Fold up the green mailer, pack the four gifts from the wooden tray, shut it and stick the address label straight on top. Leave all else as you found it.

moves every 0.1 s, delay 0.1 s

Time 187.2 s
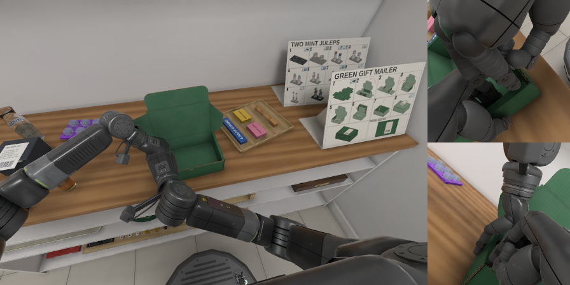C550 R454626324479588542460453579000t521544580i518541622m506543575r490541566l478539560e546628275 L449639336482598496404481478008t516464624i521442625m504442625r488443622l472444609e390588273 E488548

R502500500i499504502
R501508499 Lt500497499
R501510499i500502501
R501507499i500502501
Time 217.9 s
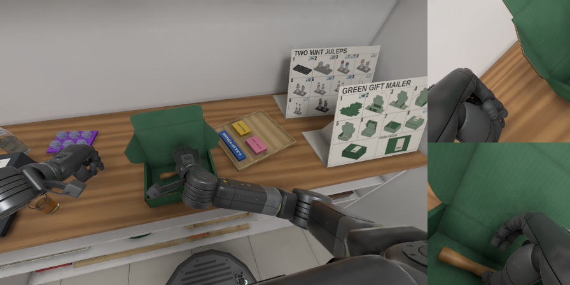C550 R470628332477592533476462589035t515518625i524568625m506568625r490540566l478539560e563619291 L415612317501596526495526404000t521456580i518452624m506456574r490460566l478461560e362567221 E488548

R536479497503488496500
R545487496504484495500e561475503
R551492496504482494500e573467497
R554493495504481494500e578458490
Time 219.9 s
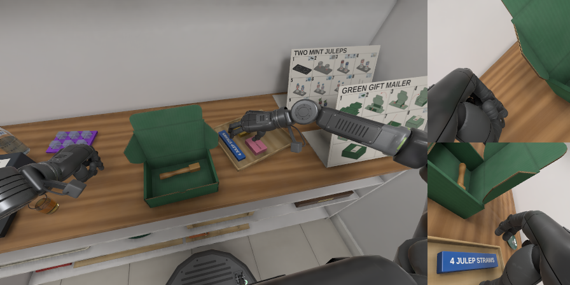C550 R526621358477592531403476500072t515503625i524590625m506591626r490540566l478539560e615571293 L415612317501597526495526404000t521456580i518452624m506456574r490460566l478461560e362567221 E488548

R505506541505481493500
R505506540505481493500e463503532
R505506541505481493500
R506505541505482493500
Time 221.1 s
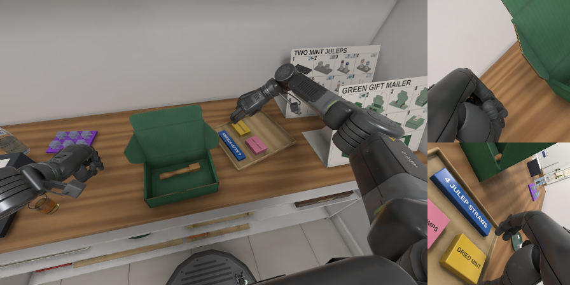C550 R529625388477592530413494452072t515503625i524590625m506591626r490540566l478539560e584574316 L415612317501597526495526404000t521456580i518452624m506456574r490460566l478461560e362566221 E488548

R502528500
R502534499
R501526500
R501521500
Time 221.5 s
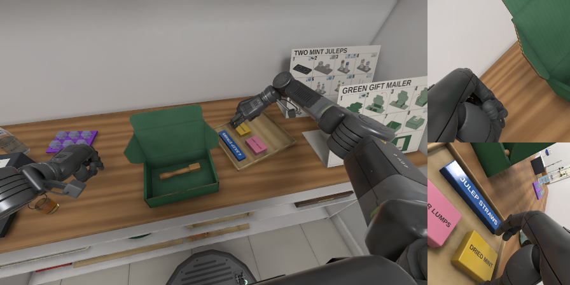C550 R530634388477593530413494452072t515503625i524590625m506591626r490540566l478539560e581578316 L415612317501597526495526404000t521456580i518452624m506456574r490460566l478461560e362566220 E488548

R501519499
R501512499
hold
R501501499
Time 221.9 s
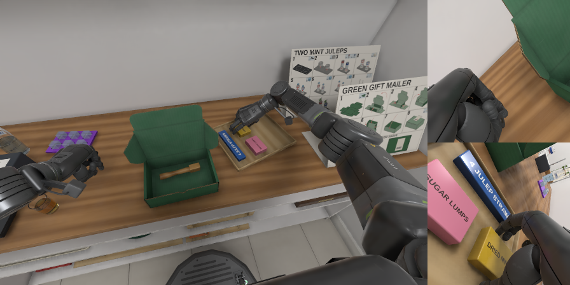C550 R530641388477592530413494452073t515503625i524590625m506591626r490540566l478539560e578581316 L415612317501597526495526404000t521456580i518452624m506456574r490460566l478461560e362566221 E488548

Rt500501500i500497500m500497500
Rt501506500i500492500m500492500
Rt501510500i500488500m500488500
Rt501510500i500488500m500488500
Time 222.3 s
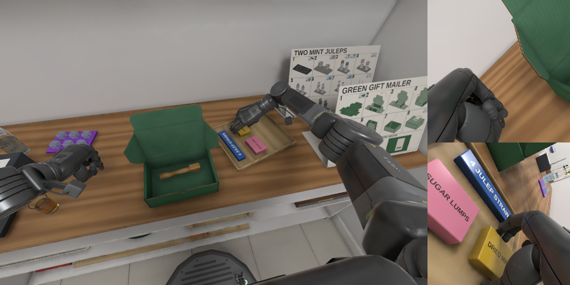C550 R530641388478592531412495452065t514504625i524585625m506585626r490540566l478539560e578581316 L415612317501597526495526404000t521456580i518452624m506456574r490460566l478461560e362567221 E488548

Rt501510500i500495500m500495500
Rt501498500i500495500m500498500
Rt501506500m500495499r500500499
Rt502523497i499489498m500488496r500500498l501501498
Rt504539491i498482496m499482494r500500497
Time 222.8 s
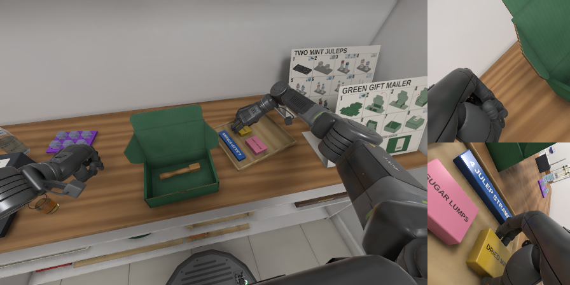C550 R530641388477592531413494452051t514510625i524577625m506577625r490540565l479539559e578581316 L415612317501597526495526404000t521456580i518452624m506456574r490460566l478461560e362566221 E488548

Rt504542489i498481496m499481494r500500497l501500497
Rt505543488i498479495m499479493r500500497l501500498
Ri498478495m500478493r500500497l501500498
Rr500500497l500500498
Rr500500497l500500498
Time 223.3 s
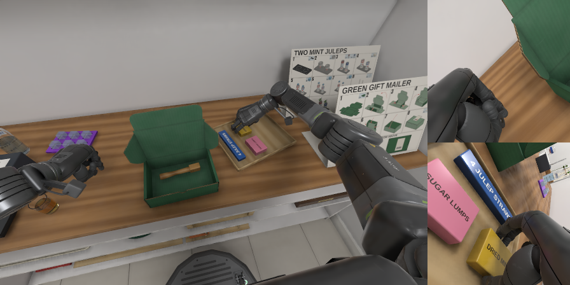C550 R530641388477592531413495452049t514512625i523576625m507576625r490540561l479540556e578581316 L415612317501597526495526404000t521456580i518452624m506456574r490460566l478461560e362566221 E488548

Rt504540489i498480495m499479493r500501497l500500498
Rt504537491i499481496m499481494l500501498
R501491499t504534492i499483497m499482495r500501498l500501498
R501474499t503533493m499483495r500501498l500501498e511486502
R500459498t503529494i498485497m499484496
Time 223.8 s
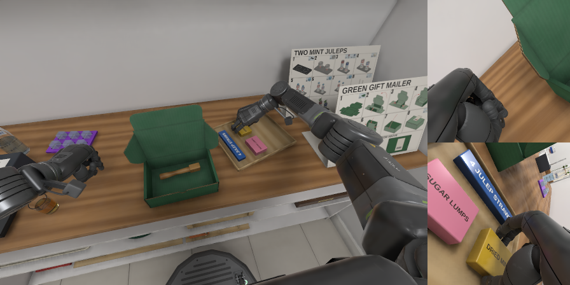C550 R530641388477593530413494452050t514511625i524576625m507576625r490541558l478541553e579581316 L415612317501597526495526404000t521456580i518452624m506456574r490460566l478461560e362566220 E488548

R499455493t502529494r499501499l500501499
R498462484500501500500r499502499
R497469474500503500500t502533493i499483497m500483495
R496479462500504500500t503537491i499482496m500482494
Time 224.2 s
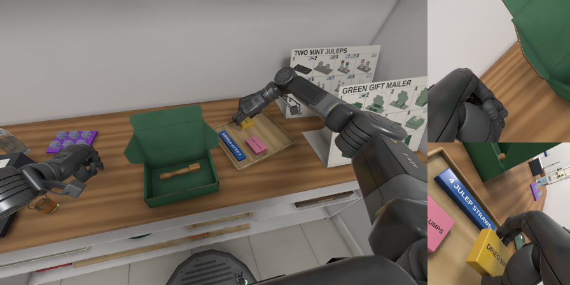C550 R529626385478592531412495452050t515511624i524576625m506576625r490542556l478542551e587574314 L415612317501597526495526404000t521456580i518452624m506456574r490460566l478461560e362566220 E488548

R494486451500505500500t503538491i498481496m499481494
R493491445499505501500e541493471
R492492443499505501500t503537491i498482496
R492493442499505501500
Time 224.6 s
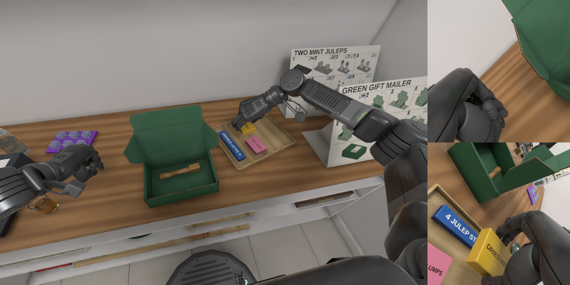C550 R527620369480592533409495458050t515511624i524576625m506576625r490543556l478542551e603572305 L415612317501597526495526404000t521456580i518452624m506456574r490460566l478461560e362566220 E488548

R491493442500505500500
R490493444500505500500
R488494447500505501500t502536491m500482494
R483495451499504501500
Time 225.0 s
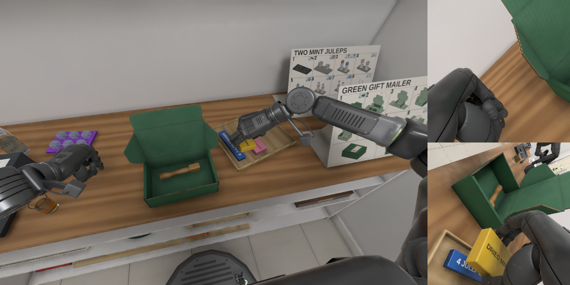C550 R523617344483592534406495466050t515511624i524576625m506576625r490543556l478542551e616568292 L415612317501597526495526404000t521456580i518452624m506456574r490460566l478461560e362566221 E488548

R477497457499504501500
R469498466499503500500e492501510
R461500473499502500500t503535492i498483496e481506521
R453501480500501500500
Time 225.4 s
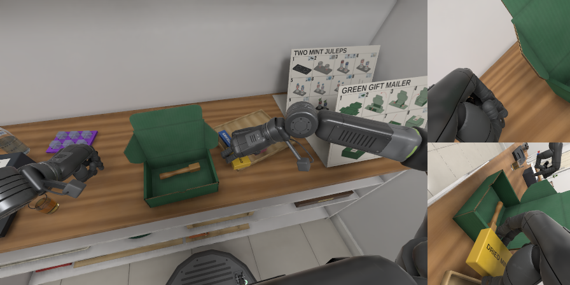C550 R516616330484593534405495471050t514511624i524576625m507576625r490543556l478542551e616568292 L415612317501596526495526404000t521456580i518452624m506456574r490460566l478461560e361567221 E488548

R448503485500501500500
R445503487t503534493m499483495
R445503488500502500500
R445503488
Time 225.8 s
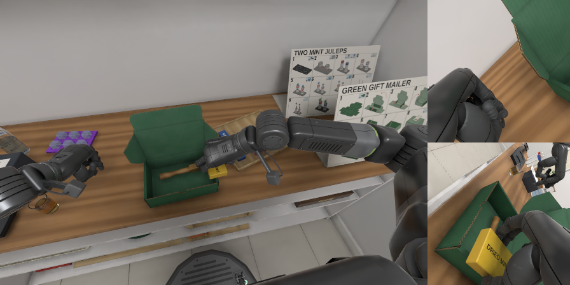C550 R494617322485593535404495472050t514511624i524576625m507576625r490543556l478542551e598576308 L415612317501597526495526404000t521456580i518452624m506456574r490460566l478461560e362567221 E488548

R445503488
R445503488500501501500
R445503489t503536492e443513517
R456502490
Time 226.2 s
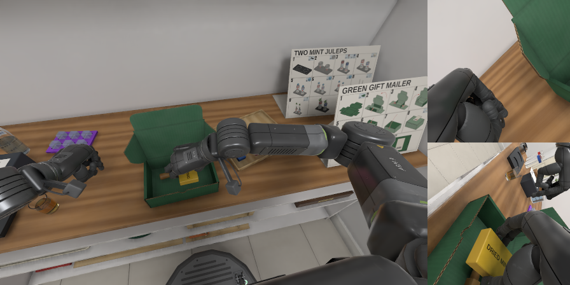C550 R475619318486593535404495474050t514511624i524576625m507576625r490543556l478542551e582581315 L415612317501597526495526404000t521456580i518452624m506456574r490460566l478461560e362567221 E488548

R478501495
R495499498
hold
hold
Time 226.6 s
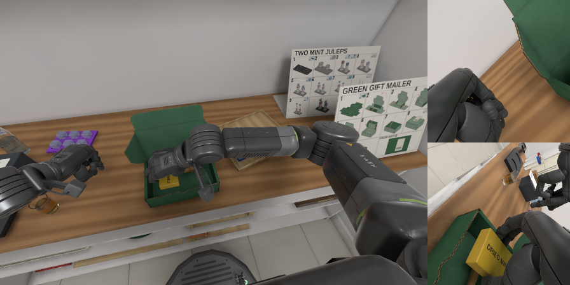C550 R463620316486593535404495474050t514511624i524576625m507576625r490543556l478542551e570584318 L415612317501597526495526404000t521456580i518452624m506456574r490460566l478461560e362567221 E488548

hold
hold
R501515500
R501530501
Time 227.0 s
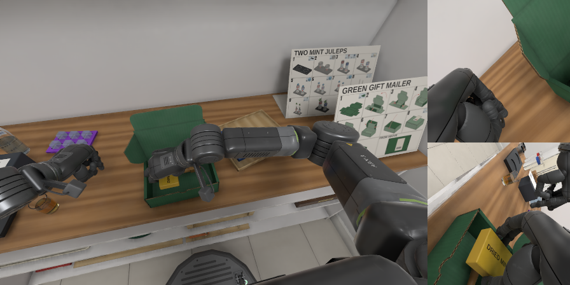C550 R463619316485593535404494474050t514511624i524576625m507576625r490543556l478542551e570584318 L415612317501596526495526404000t521456580i518452624m506456574r490460566l478461560e362567221 E488548

R502540500500501500500
R501537500
R501533500
R501528501
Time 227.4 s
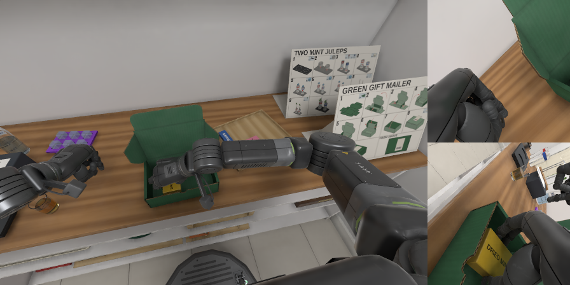C550 R463634316486593535403494475050t514511624i524576625m507576625r490543556l478542551e570592313 L415612317501597526495526404000t521456580i518452624m506456574r490460566l478461560e362567221 E488548

R500520503
R499512506t502527496i499487498m499487497
R500505506t501509499i500496499m500495499
R501501503t500499500i500501500m500501500
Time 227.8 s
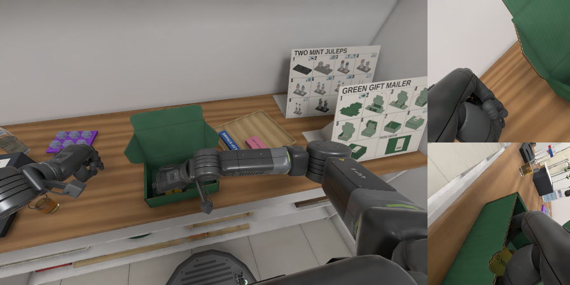C550 R463642317486593535403494475050t514511624i524576625m506576625r490543556l478542551e570595312 L415612317501597526495526404000t521456580i518452624m506456574r490460566l478461560e362567221 E488548

Rt500499500i500501500m500501500
Rt500499500i500502500m500502500
Rt500499500i500502500m500502500
Rt500496500i500505500m500506500r500499501l500499501
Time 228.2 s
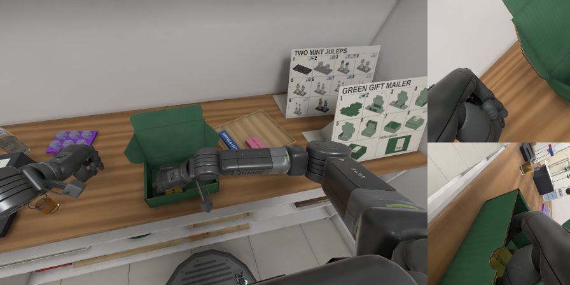C550 R463642318486593535403494475055t514508624i524578625m507578626r490543556l478542551e570594312 L415612317501597526495526404000t521456580i518452624m506456574r490460566l478461560e362567221 E488548

Rt500495500i500508500m500509500r500499502l500500503
Rt501498500m500507500r500498506l501498505
Rt501501500r500499504l501499503
Rl501498505
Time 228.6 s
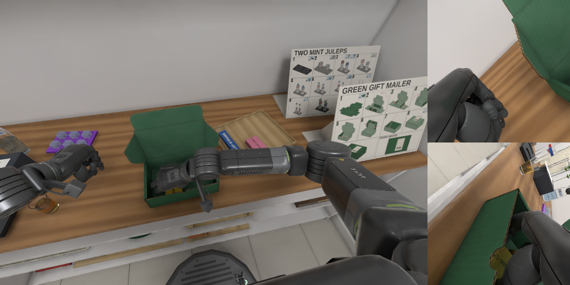C550 R463642318486593535403494475067t515504624i524586625m507587626r490541560l478540555e570594312 L415612317501597526495526404000t521456580i518452624m506456574r490460566l478461560e362567221 E488548

Rt500502500r500500502
hold
Rr500500502
Rr500500502l500500501
Rr500500502
R501489500r500500502
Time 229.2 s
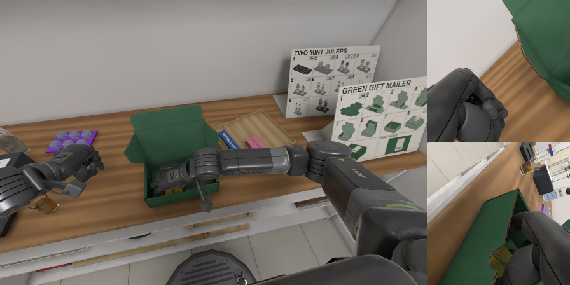C550 R463642318486593535403494475065t515506624i524586625m507587626r490541564l478539559e570594312 L415612317501597526495526404000t521456580i518452624m506456574r490460566l478461560e362567221 E488548

R500471500r500500502
R503457500
R507455501
R516461502499499499500
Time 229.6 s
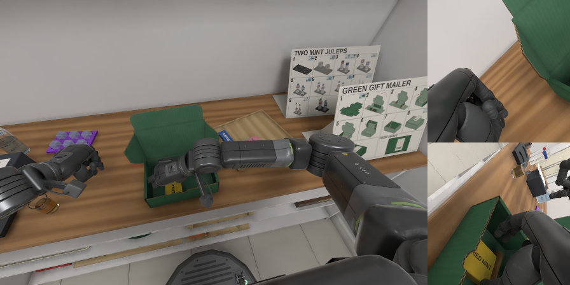C550 R463631318485592535403494475065t515506624i524586625m507587626r490540566l478539560e570591314 L415612317501597526495526404000t521456580i518452624m506456574r490460566l478461560e362567221 E488548

R527469504e524474505
R541478506498498499500e538475497
R551487508497498499500
R557491509497498498500
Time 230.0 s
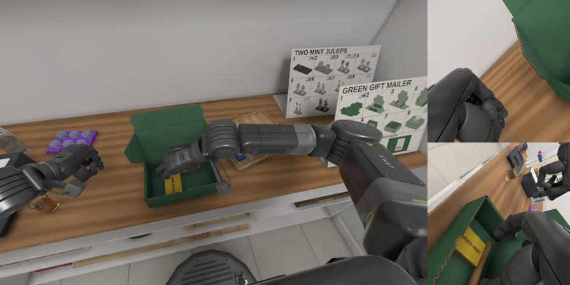C550 R475620320486593533404495473065t515506624i524586625m507587626r490540566l478539560e579581316 L415612317501597526495526404000t521456580i518452624m506456574r490460566l478461560e362567221 E488548

R559493509497498498500
R560493509497497498500
R559494509497497498500
R558495511497497498500
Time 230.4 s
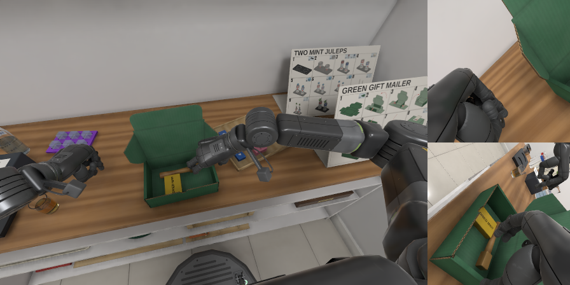C550 R497617323487595529405496470065t515506624i524586625m507587626r490540566l478539560e600574307 L415612317501597526495526404000t521456580i518452624m506456574r490460566l478461560e362566221 E488548

R555497515497497498500
R551500521496497498500t500497500i500504500m500503500
R547503527496497497500
R542506534495496497500
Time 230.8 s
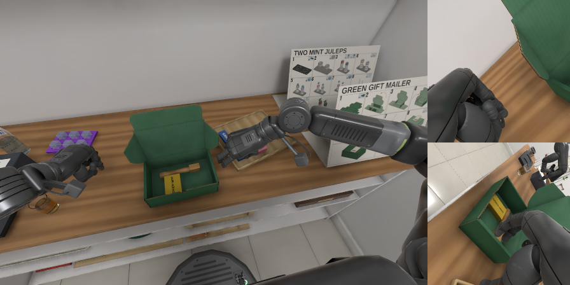C550 R520617331488596524406497466070t515504624i524589625m507589626r490540566l478539560e615567294 L415612317501596526495526404000t521456580i518452624m506456574r490460566l478461560e362567221 E488548

R536508541495495496500e495500506
R532511547495495496500e488502514
R530512551495495496500e481504521
R529514551495495496500e476506524
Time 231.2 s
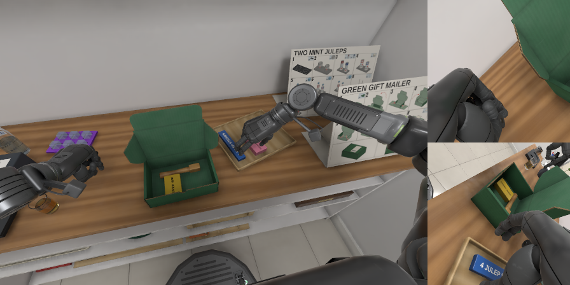C550 R532620346491598518408498461071t515504624i524590625m507590626r490540566l478539560e613568296 L415612317501596526495526404000t521456580i518452624m506456574r490460566l478461560e362567221 E488548

R528514552495495496500e470506528
R522511540496496497500
R512506522
hold
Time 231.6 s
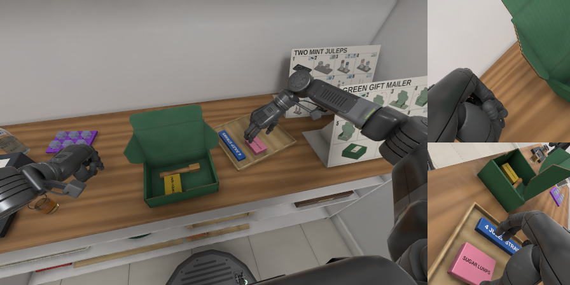C550 R542625363493599510411498455071t515504624i524590625m507590626r490540566l478539560e603570305 L415612317501597526495526404000t521456580i518452624m506456574r490460566l478461560e362566220 E488548

hold
hold
hold
hold
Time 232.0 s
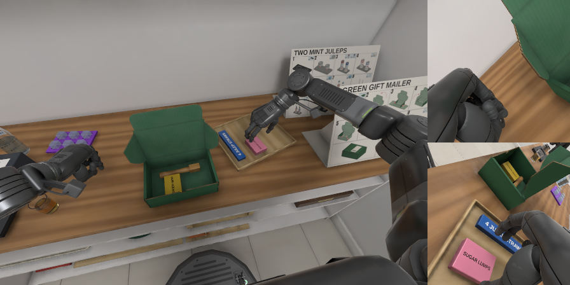C550 R542625363494599511411499455071t515504624i524590625m507590626r490540566l478539560e602570306 L415612317501597526495526404000t521456580i518452624m506456574r490460566l478461560e362566221 E488548

R501514500500499499500
R501527500500498500500
R501533500500498500500
R501527500
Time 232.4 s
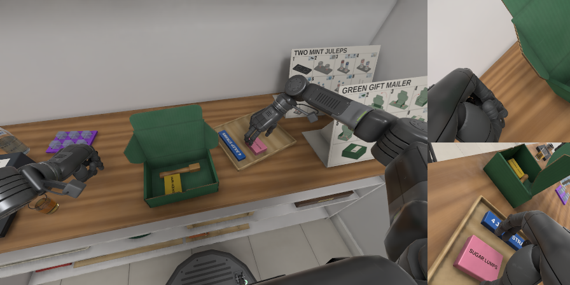C550 R543634364494599510412499453071t515504624i524590625m507590626r490540566l478539560e600573306 L415612317501597526495526404000t521456580i518452624m506456574r490460566l478461560e362566221 E488548

R500523500500499500500
R500519499
R500511499
hold
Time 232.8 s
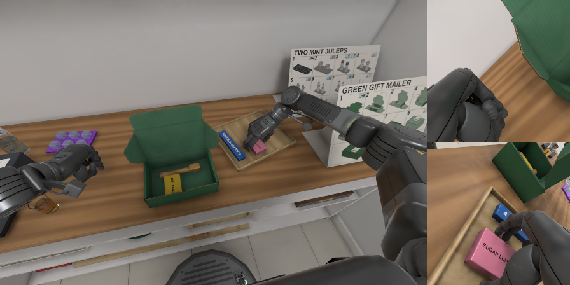C550 R543641363494599510412499452071t515504624i524590625m507590626r490540566l478539560e598577307 L415612317501597526495526404000t521456580i518452624m506456574r490460566l478461560e362566220 E488548

R500499500
R500499500t500503500i500497500m500497500
Rt500509500i500491500m500492500
Rt500512500i500488500m500488500
Rt500512500i500488500m500488500
